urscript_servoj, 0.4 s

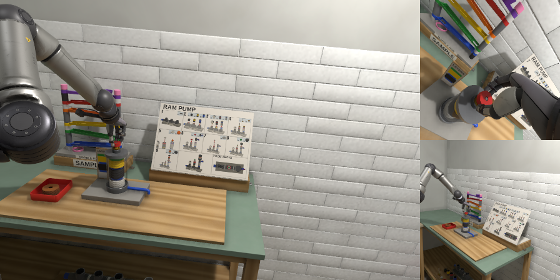R joints 137 -11 -39 117 -70 22 97, 473 -353 228, 1 1 -100, 82 -57 0, 28, tips 12 18 105, 20 57 105, 5 59 105, -9 37 46. Torso joints 800. Base. Camera -521 -266 611, 85 -40 -34, -40 -91 9
servoj([2.3887, -0.1987, -0.6751, 2.0340, -1.2192, 0.3804, 1.6940])
rq_move(168)
set_thumb([0.012, 0.018, 0.105])
set_index([0.020, 0.057, 0.105])
set_middle([0.005, 0.059, 0.105])
set_ring([-0.009, 0.037, 0.046])
set_torso([0.800])
set_base([0.000, 0.000, 0.0000])

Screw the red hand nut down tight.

servoj([2.4052, -0.1258, -0.6921, 2.0222, -1.2392, 0.4964, 1.4624])
rq_move(136)
set_thumb([0.014, 0.013, 0.105])
set_index([0.020, 0.064, 0.105])
set_middle([0.005, 0.064, 0.105])
set_ring([-0.009, 0.036, 0.048])
set_base([0.000, 0.000, -0.0001])
